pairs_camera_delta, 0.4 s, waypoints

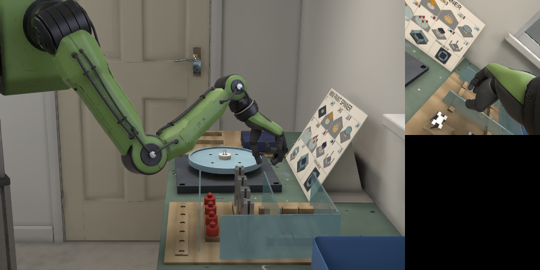R 171 65 1499, -1 96 27, 100 -1 9, 24, tips 15 27 124, 23 67 126, 6 66 125, -10 40 66. Base. Camera 627, 1 -96 -27

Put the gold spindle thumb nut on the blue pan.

position x=+0 y=-1 z=+0 rotation rx=-0.2 ry=+0.1 rz=-0.1 thumb thumb_x=+0 thumb_y=+0 thumb_z=+0 index index_x=+0 index_y=+0 index_z=+0 middle middle_x=+0 middle_y=+0 middle_z=+0 ring ring_x=+0 ring_y=+0 ring_z=+0 | base forward=+0 left=+0 turn_left=-8.3
